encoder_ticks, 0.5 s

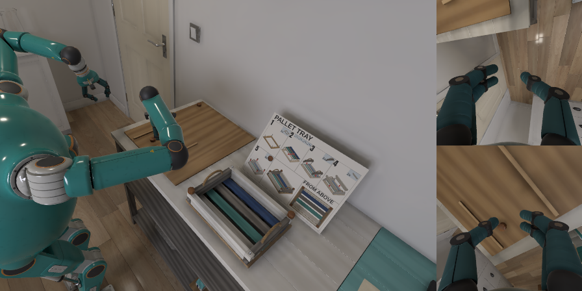R joints 98 41 -62 100 -107 89 28, 531 -8 932, 27 12 -96, -61 -75 -27, 36, tips 0 -27 146, 12 26 147, -12 26 147. L joints 89 104 -55 139 -91 81 -130, 404 317 996, 35 8 -93, -92 21 -33, 38, tips 0 28 145, 12 -27 147, -12 -27 147. Torso joints 429. Base. Camera 46 -816 1683, 55 51 -66, 74 -67 10
3167,2512,1344,3181,826,3059,2369,36,0,-27,146,12,26,147,-12,26,147,3064,3237,1427,3631,1013,2964,570,38,0,28,145,12,-27,147,-12,-27,147,429,0,0,2048

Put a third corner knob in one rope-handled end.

3217,2350,1295,2955,904,3094,2133,37,0,-27,146,12,26,147,-12,27,147,3065,3237,1427,3632,1013,2964,570,38,0,28,145,12,-28,147,-12,-27,147,429,0,0,2048
